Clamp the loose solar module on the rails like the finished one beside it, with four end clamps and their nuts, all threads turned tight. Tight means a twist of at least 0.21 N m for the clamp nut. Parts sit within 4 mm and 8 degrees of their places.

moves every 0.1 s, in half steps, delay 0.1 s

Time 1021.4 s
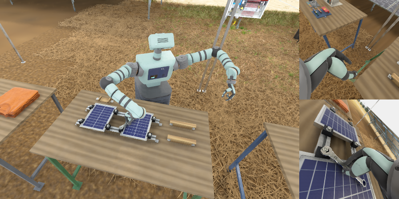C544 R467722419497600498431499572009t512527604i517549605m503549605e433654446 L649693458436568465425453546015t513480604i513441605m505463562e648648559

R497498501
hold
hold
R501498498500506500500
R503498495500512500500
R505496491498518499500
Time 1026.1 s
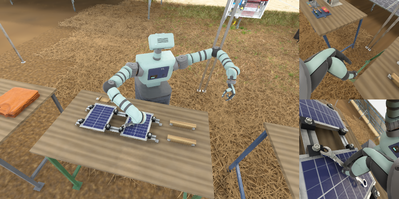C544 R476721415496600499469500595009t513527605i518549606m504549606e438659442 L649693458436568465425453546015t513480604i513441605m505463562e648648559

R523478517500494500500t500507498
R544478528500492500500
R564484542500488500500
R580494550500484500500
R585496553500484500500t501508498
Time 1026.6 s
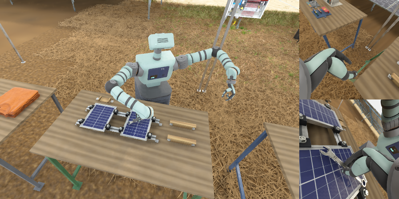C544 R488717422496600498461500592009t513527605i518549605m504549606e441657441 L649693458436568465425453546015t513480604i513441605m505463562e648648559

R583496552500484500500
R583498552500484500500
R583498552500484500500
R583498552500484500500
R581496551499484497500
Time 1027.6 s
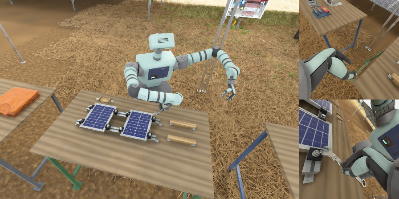C544 R531717447495600496437500578009t513527605i518549605m504549606e478663438 L650693458436568465425453546015t513480604i513441605m505463562e648648559

hold
R496498503
R497498501498500499500
hold
hold
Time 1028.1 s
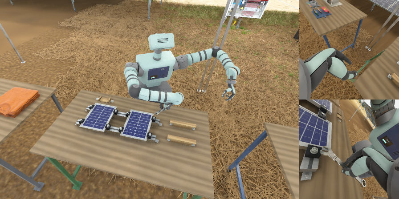C544 R532717448496600496437500577009t513527605i518549605m504549606e480663438 L649693458436568465425453546015t513480604i513441605m505463562e648649559

hold
hold
hold
R495496502
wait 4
B499498502
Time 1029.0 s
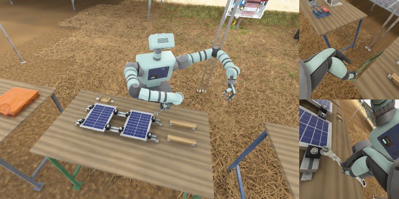C544 R532716448496600496437500577009t513527605i518549605m504549606e479663438 L649693458436568465425453546015t513480604i513441605m505463562e648649559

hold
hold
hold
hold
R497500501
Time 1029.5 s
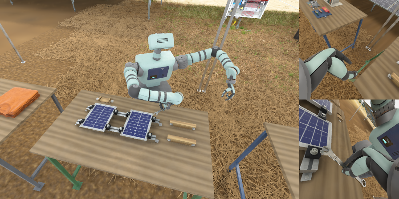C544 R531716448496600496437500577009t513527605i518549605m504549606e479663438 L649693458436568464425453546015t513480604i513441605m505463562e647649559

R495504502501498498500
R492510502503496499500
R492516502503496499500
R492518502503496499500
R493516501503496499500
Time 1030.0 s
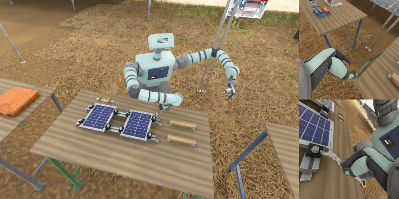C544 R531720448497600498435499576009t513527605i518549605m504549606e479665438 L649693458436568464425453546015t513480604i513441605m505463562e647649559

R496510500
R496504500
hold
hold
hold
R497498501
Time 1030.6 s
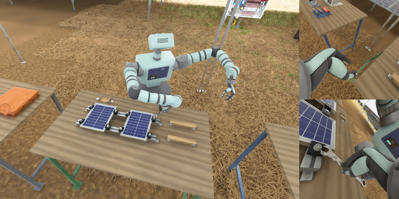C544 R530722448497600499434499575009t513527605i518549605m504549606e478666438 L649693458436568464425453546015t513480604i513441605m505463562e647649559

R496498500
R495498497
R494498494497498501500
R492498493
R490496492
R490496490
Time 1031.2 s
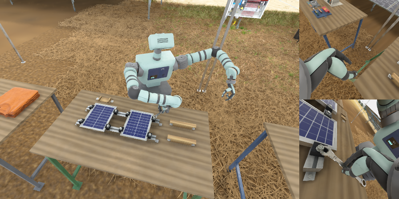C544 R529723446496600498433499574009t513527605i518549605m504549606e478665437 L649693458436568464425453546015t513480604i513441605m505463562e647649559

R490498490
R492498493
R495496497
R496496500
hold
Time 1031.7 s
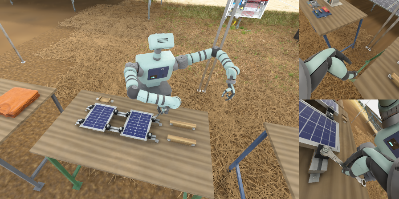C544 R528723444496600498433499574009t513527605i518549605m504549606e477665437 L649693458436568464425453546015t513480604i513441605m505463562e647649559

hold
hold
R499496497500506500500
R503496495500512500500
R504498493500518500500
R506498489500522500500
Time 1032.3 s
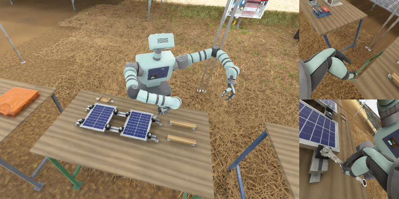C544 R528722443496600498438499578009t513527605i518549605m504549606e477666437 L649693458436568464425453546015t513480604i513441605m505463562e647649559

R506498489500522500500
R504496489499522497500
R505496487499522497500
R505498487500522500500
R503498486500522500500
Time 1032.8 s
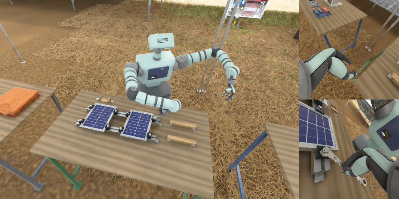C544 R530722440496600499453499588009t512527604i518549606m504550606e476668437 L649693458436568464425453546015t513480604i513441605m505463562e647649559

R503498486498524499500m500495498
R503498486498524499500
R500498487500522500500
R500496487500518500500
R500498488500514500500
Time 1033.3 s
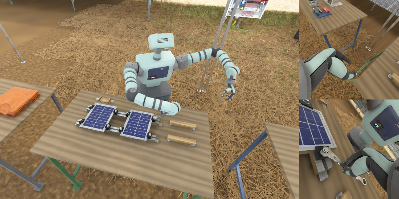C544 R532723437496600500475499597009t512528604i518550606m504550606e474672437 L649693458436568464425453546015t513480604i513441605m505463562e647649559

R497498494498508499500
hold
hold
R497498501500496500500
R495498504500492500500
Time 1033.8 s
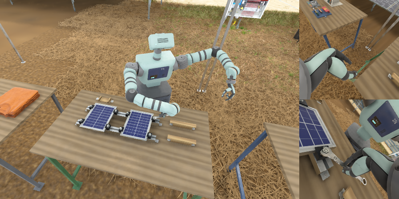C544 R532723436496600500479499598009t512528604i518550606m504551606e473672437 L649693458436568464425453546015t513480604i513441605m505463562e647649559

R494496506500490500500
R494496506500490500500
R496496507
R501498507
R505498507t502507498i499496499
